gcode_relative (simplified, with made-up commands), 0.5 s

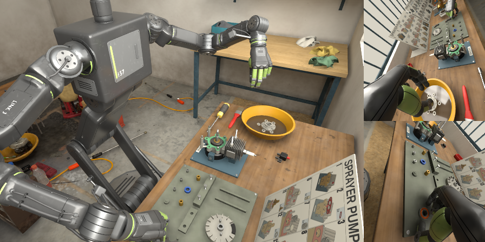R 414 -360 826, -1 0 -100, 50 87 0, 23, tips 16 20 106, 17 73 107, 6 44 75, -10 40 66, -21 39 59. L 493 280 1032, 2 -1 -100, -48 87 -1, 26, tips 15 -26 124, 23 -67 125, 6 -67 125, -10 -40 66, -21 -39 60. Base. Camera 662 -599 1476, -40 69 -60, 87 49 -2

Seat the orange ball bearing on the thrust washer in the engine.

T1 G91 G1 X0.0 Y0.0 Z0.0 A0.0 B0.0 C0.0 S13.6
T1 M100 (thumb) 0.6 5.2 0.1
T1 M100 (index) 1.9 -8.4 0.5
